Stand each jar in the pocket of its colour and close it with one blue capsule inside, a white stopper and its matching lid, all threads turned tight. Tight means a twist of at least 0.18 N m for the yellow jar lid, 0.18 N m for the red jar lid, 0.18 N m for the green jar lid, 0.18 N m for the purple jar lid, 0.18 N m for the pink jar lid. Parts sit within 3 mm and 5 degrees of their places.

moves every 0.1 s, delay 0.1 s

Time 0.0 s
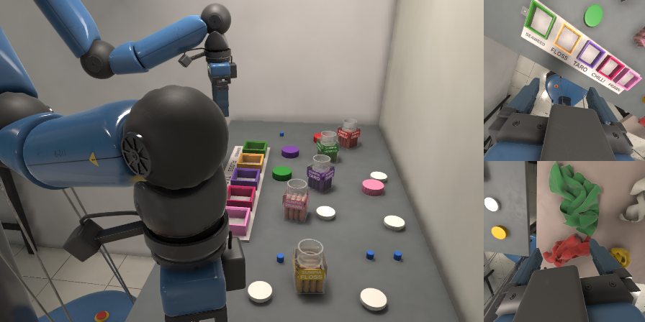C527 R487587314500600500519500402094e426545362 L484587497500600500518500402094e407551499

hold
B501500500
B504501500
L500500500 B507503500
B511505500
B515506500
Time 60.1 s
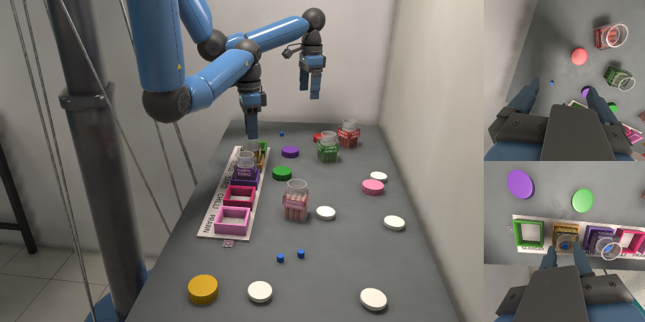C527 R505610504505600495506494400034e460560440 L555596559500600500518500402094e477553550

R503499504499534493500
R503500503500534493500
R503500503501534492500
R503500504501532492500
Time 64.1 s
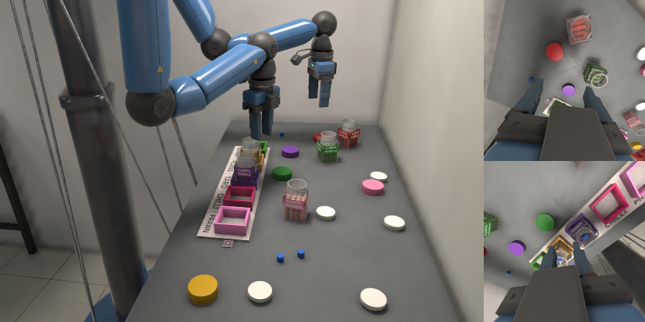C527 R512602484499600501430500429034e452560434 L559597537500600501520501402080e481551543

R516502466 L510511462499498500500
R514505471 L508515465
R510505479 L506517474500499499500
R505504488 L504518484
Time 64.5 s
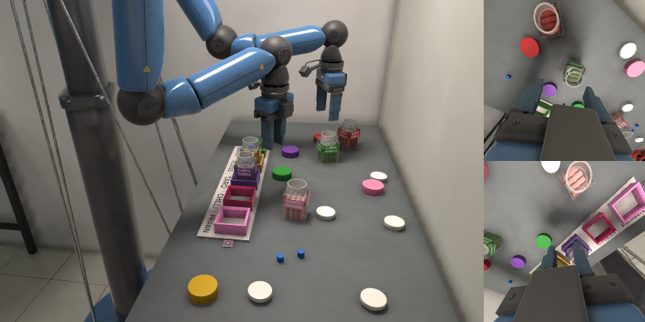C527 R519603468499600501430500429034e448560435 L563602519499600500522500402080e485548537

R502502495 L502515492
L500512498
L499508501
hold
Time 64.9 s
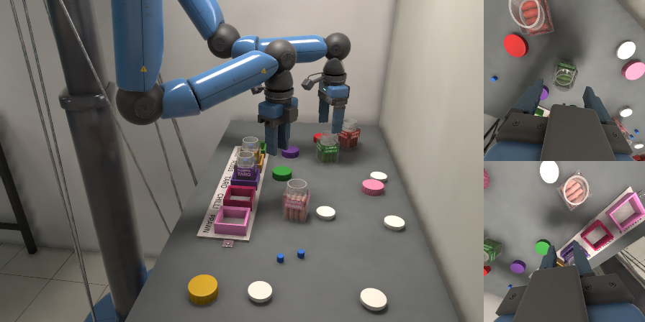C527 R520604465500600500430500429034e448559435 L564609515500600500523500403080e486547535

L500500500
hold
hold
L500500500
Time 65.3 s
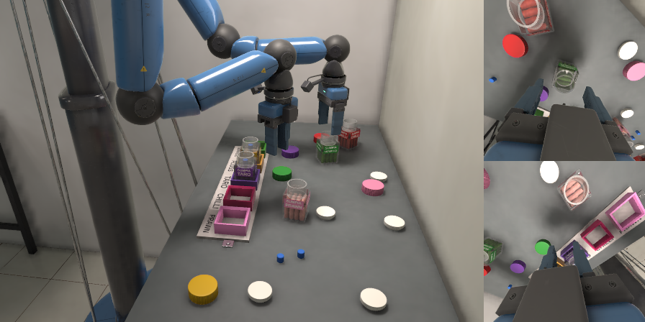C527 R520604465500600500430500429034e448559435 L564610515500600500523500403080e486547535

L500501500
L500508500
L500516499500501500500
L500525499
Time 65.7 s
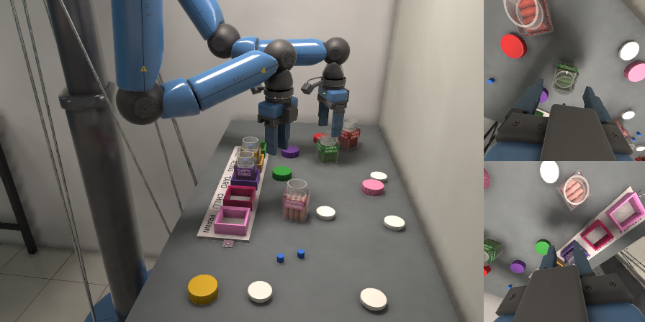C527 R520604465500600500430500429034e448559435 L564613515500600500523500403080e486547535

L500531500
L500527500
L500519500500500500477
L500512500
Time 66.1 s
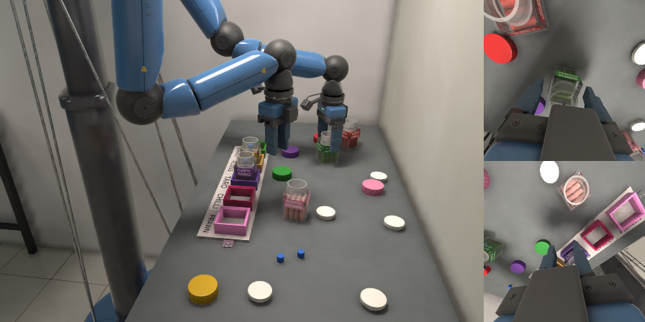C527 R520604465500600500430500429034e448559435 L564624515500600500522500402080e488546534

L500507500
hold
hold
L500499500500500500492
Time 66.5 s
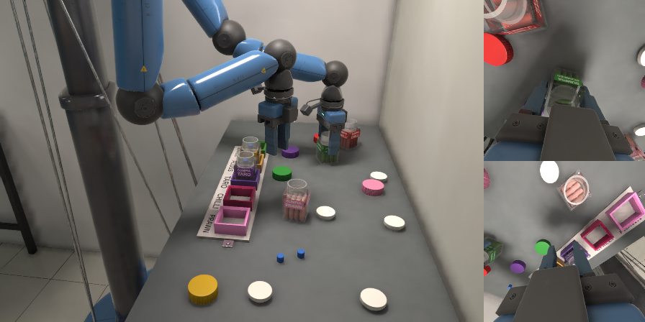C527 R520604465500600500430500429034e448559435 L564627515500600500522500402062e490545534

hold
hold
R502498494 L500496500
R504497489 L498490500
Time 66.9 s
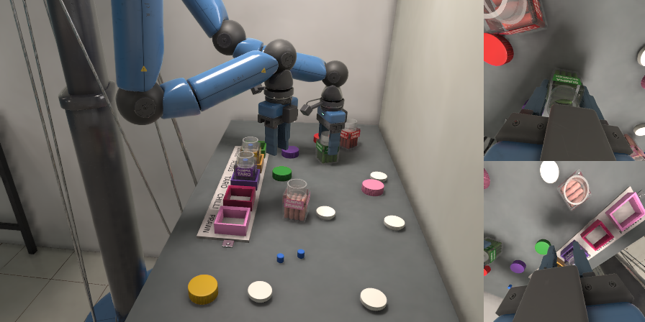C527 R520604465500600500430500429034e448559435 L564627515500600500522500402060e490545534

R504499490 L489481502500502500500
R502502493 L478473504500505500500
L464473506500508500500
R499500499 L454478508500509500500
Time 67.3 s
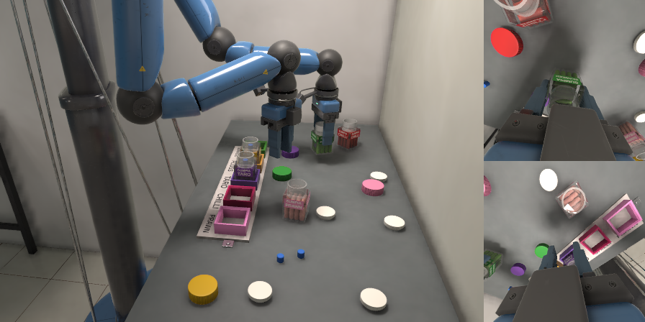C527 R522604461499600500430500429034e447559436 L558618516500600500517500401060e482550536

L449484509500510500500
L447489509500510501500
L446493509500510501500
L447496509500510501500
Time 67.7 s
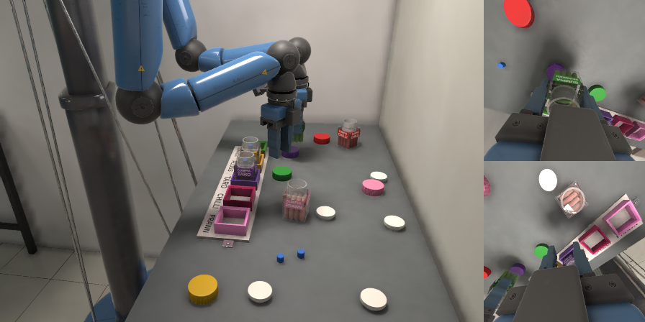C527 R521604461500600500430500429034e447559436 L535611521501600500502500400060e461558541

L449499509500509501500
L452501508500509501500
L460504507500508500500
L470507506500506500500
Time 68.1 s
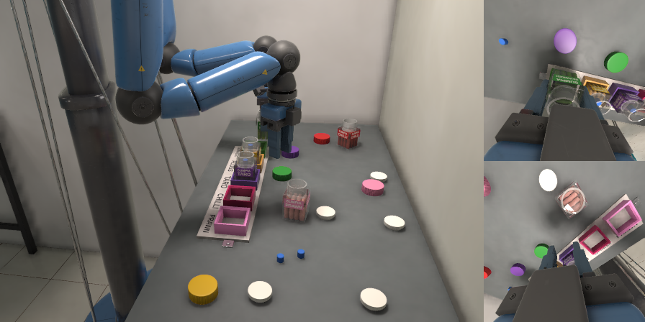C527 R521604461500600500430500429034e447559436 L514611525500600500488500401060e440560547

L483510503
R501500500 L495511500
L500507500
L501503500500501500500
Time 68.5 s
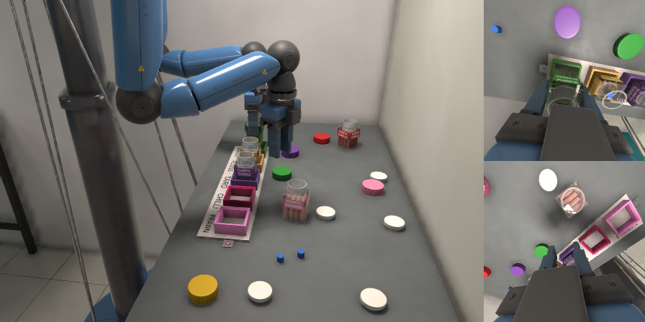C527 R522604461500600500430500429034e447559436 L508615526500600500484500401060e431560549

hold
hold
hold
hold
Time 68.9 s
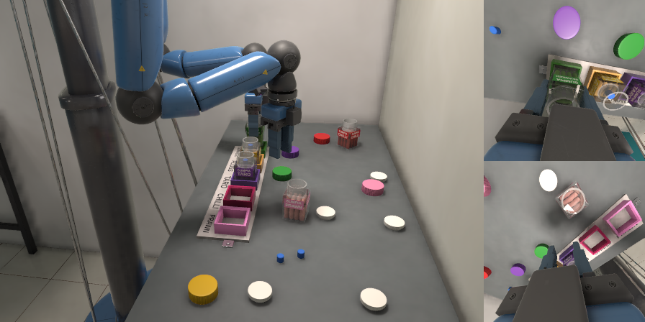C527 R522604461500600500430500429034e447559436 L508616526500600500483500401060e431560549

L500506500
L500513500
L499518500
L499519500
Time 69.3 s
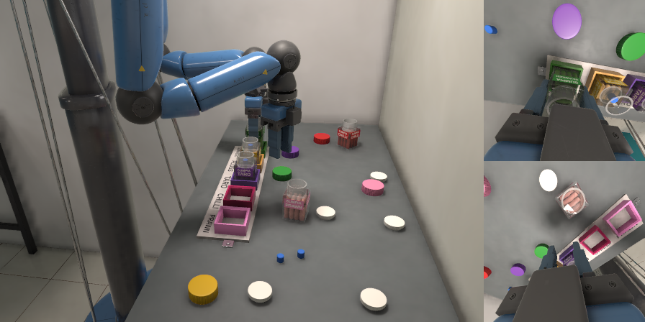C527 R522604461500600500430500429034e447559436 L508620526500600500483500401060e431560549

L499515500
L500508500500500500512
L500503500
hold
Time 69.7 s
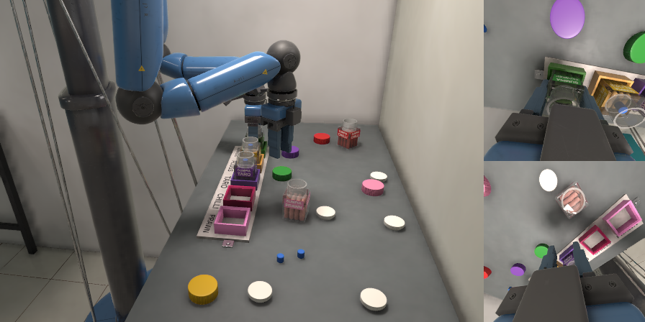C527 R522604461500600500430500429034e447559436 L508625526500600500483500401060e431560549

hold
hold
hold
hold
hold
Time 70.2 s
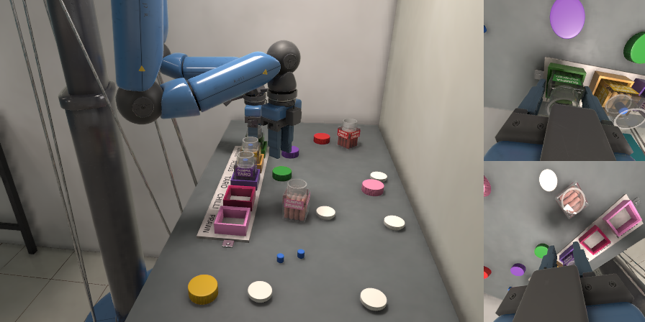C527 R522604461500600500430500429034e447559436 L508625527500600500483500401072e431560549

L500495500
L500489500
L500482500
L500476500500500500464
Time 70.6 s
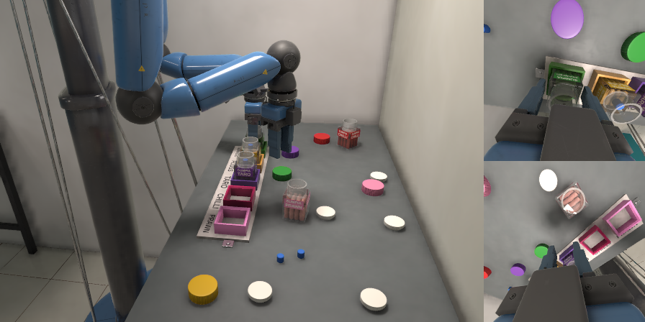C527 R522604461500600500430500429034e447559436 L508622527500600500483500401072e431560549

L500469501
L503466505
L512476518
L520488533
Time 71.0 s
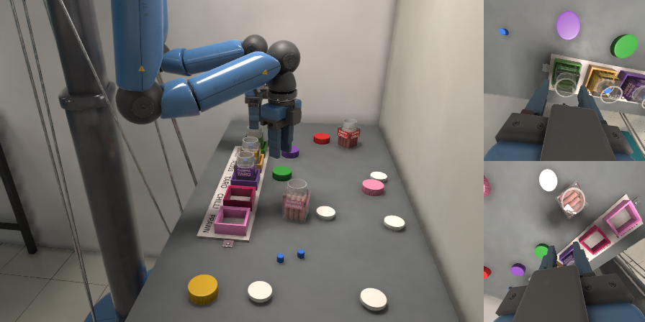C527 R522604461500600500430500429034e447559436 L509609528500600500483500401051e432560549

L525496541
L527499543
L527501544
L526501544
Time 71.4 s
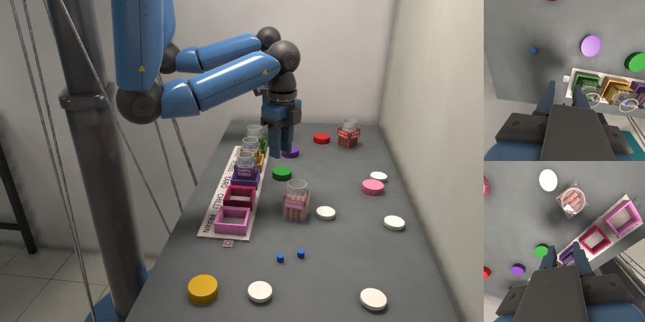C527 R522604461500600500430500429034e447559436 L521607546500600499483499401036e440560546

L526501543
L525504540
L517519528
L508535513
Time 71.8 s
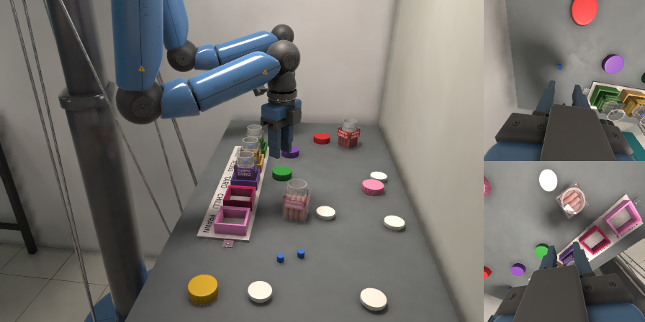C527 R522604461500600500430500429034e447559436 L532609563500600499483499401036e453560549

L503537504
L500531501
L499522500
L500514500
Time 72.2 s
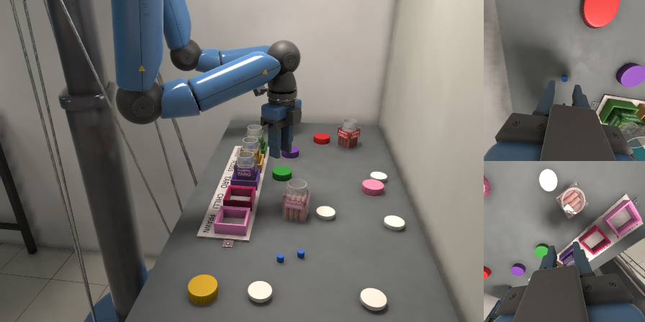C527 R522604461500600500430500429034e447559436 L533624565500600500483500401036e455559549

L500507500
L500503499
hold
L500500500
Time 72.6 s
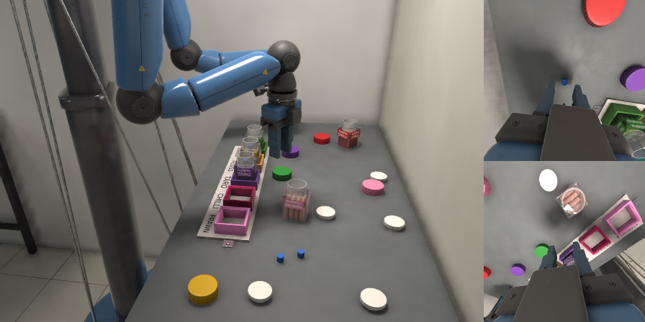C527 R522604461500600500430500429034e447559436 L533627565500600500483500401036e456559549

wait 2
L500510500
L499519500
L499516500
L500508500
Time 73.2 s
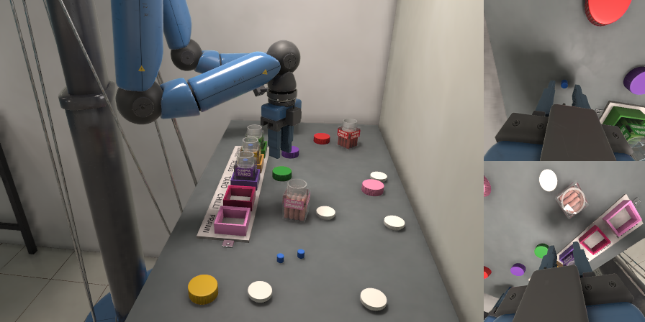C527 R522604461500600500430500429034e447559436 L533631565500600500483500401036e456559550

L500503500
L500501499
hold
L500500500500500500476
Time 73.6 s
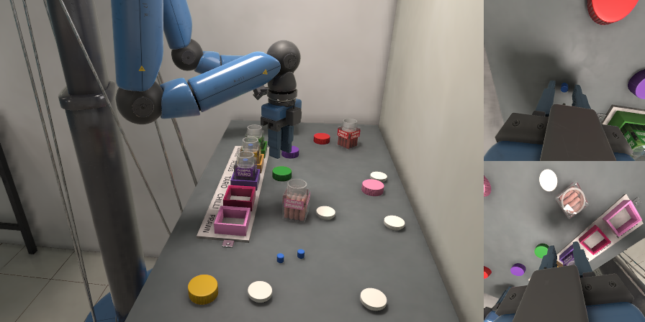C527 R522604461500600500430500429034e447559436 L533634565500600500483500401036e456559550

hold
hold
hold
hold
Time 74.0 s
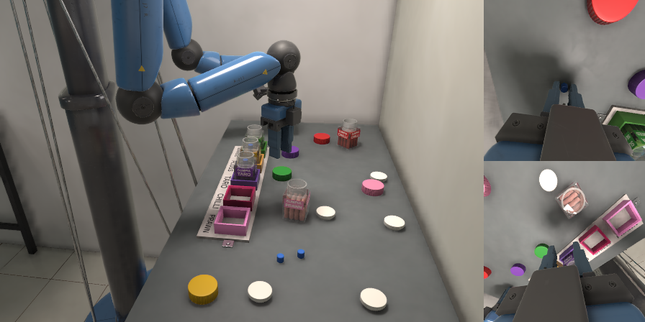C527 R522604461500600500430500429034e447559436 L533634565500600500483500401014e456559550

hold
L500500500500500500497
L500501500
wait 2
L500497500
L500491499
L498478497
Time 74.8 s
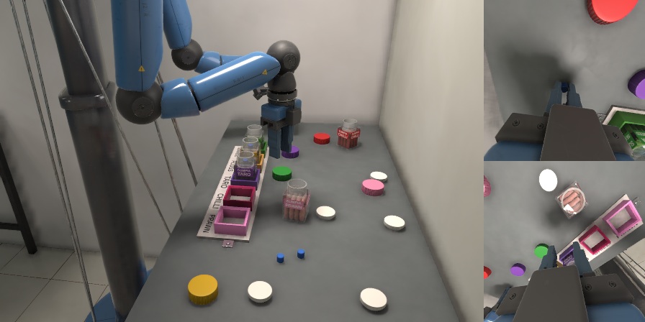C527 R522604461500600500430500429034e447559436 L533633565500600500483500401014e456559550

L495466493
L490460484
L485460475
L480465468
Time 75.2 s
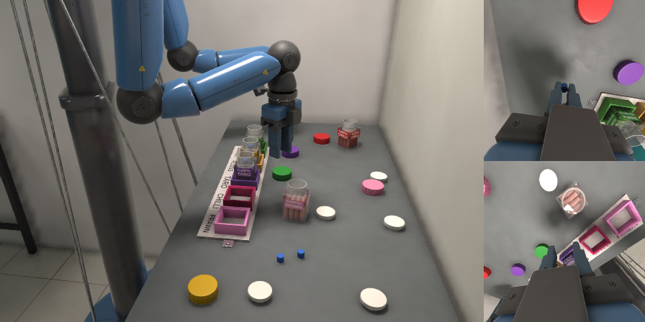C527 R522604461500600500430500429034e447559436 L531620561500600500483500401014e452560548

L477471464
L475479460
L474486457
L474493458
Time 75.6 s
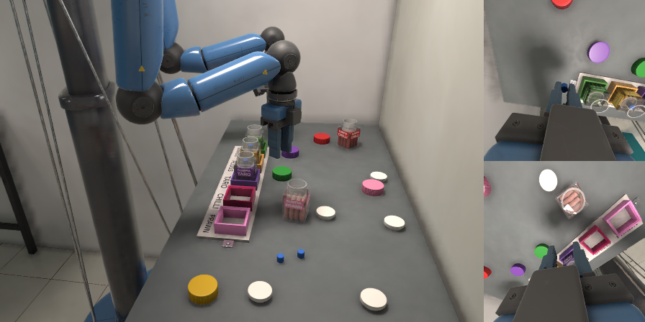C527 R522604461500600500430500429034e447559436 L521607546500600500483500401014e442560546

L475498460
L479503466
L484508474
L492513486
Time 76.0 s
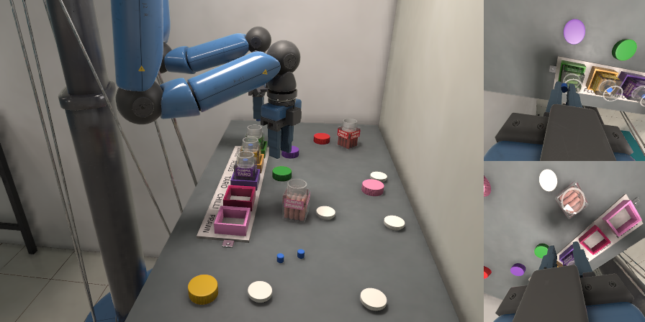C527 R522604461500600500430500429034e447559436 L510606530500600501483501401014e433560548

L497514496
L500510499
hold
hold
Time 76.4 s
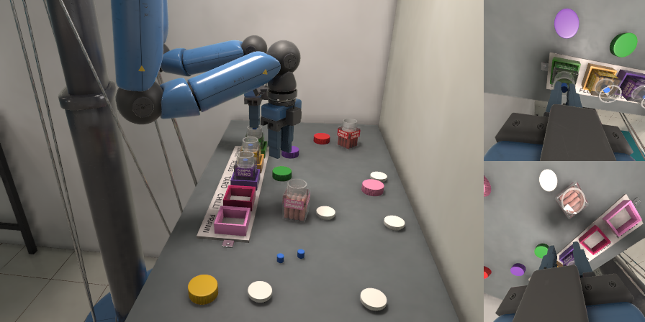C527 R522604461500600500430500429034e447559436 L508611526500600500483500401014e432560549

L500500500
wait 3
L500500500500500500504
hold
hold
L500500500
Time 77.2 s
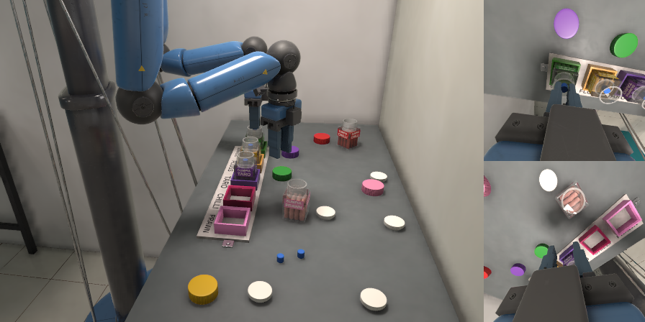C527 R522604461500600500430500429034e447559436 L508611526500600500483500401014e432560549

hold
hold
hold
hold
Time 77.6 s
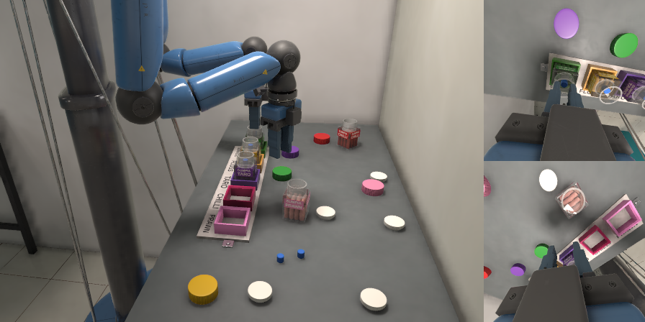C527 R522604461500600500430500429034e447559436 L508612526500600500483500401018e432560549

L500497500
L499494500
L500495500
hold
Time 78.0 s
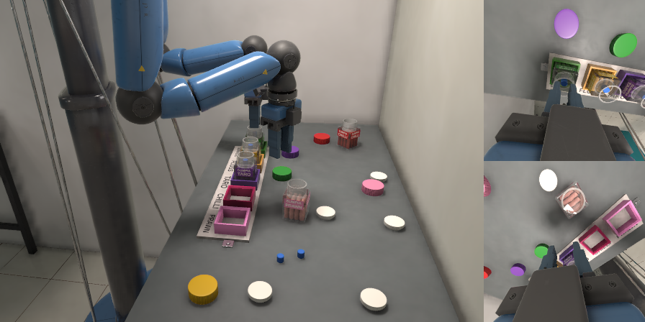C527 R522604461500600500430500429034e447559436 L508610526500600500483500401018e432560549

hold
hold
R504500490500499500530 L501493509
R509500478500498500500 L503486520
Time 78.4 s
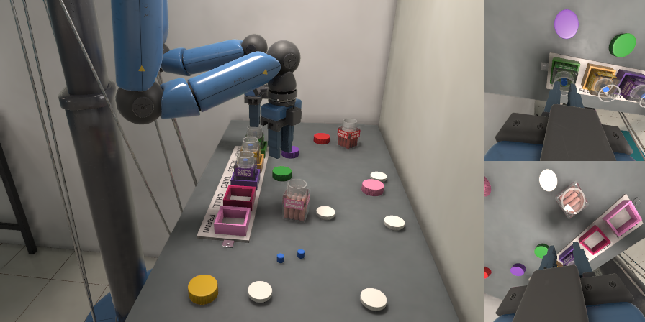C527 R522604460500600500430500429034e447559436 L508610527500600500483500401018e432560549

R515500466500497500500 L506485534
R519500457500497500500 L508488545
R520500453500497500500 L510491550
R520500453499496500500 L510494551
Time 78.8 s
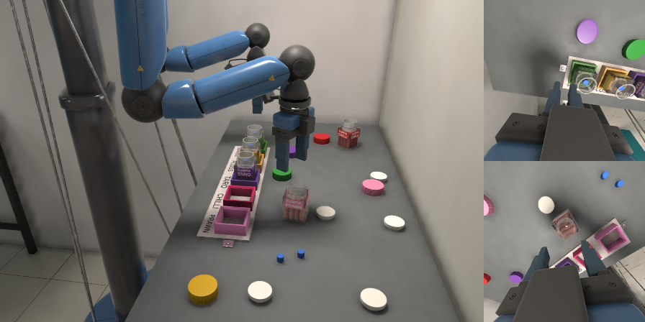C527 R528604444499600501433500426064e449560439 L511604543500600499483499401018e433560547

R521501452499496499500 L509496552
R521502452499496500500 L509497552
R520503453499496500500 L509498552
R520504453499496500500 L509500551
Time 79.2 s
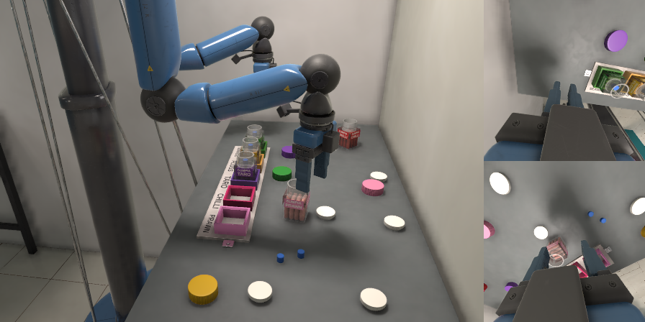C527 R536605423499600501437500422064e458560441 L516602565500600499483499401018e439560546

R520505453499496500500 L508503546
R521506453499497499500 L507504539
R521509453499497499500 L505504527
R520511453499496500500 L503503516
